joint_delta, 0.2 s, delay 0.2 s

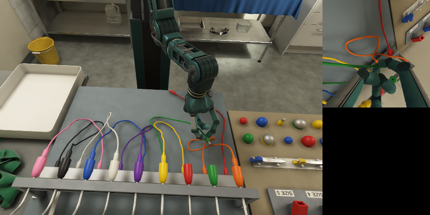R joints -24 25 80 0 -106 -2, 558 222 971, 56 28 -78, 70 35 63, 21, tips 0 29 106, 12 7 150, -11 7 150. Torso joints 824. Base. Camera 876 67 1526, -61 0 -79, -3 100 3

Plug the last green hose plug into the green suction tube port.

R482636312505553772496t500500500i479488485m521488485 B500500500
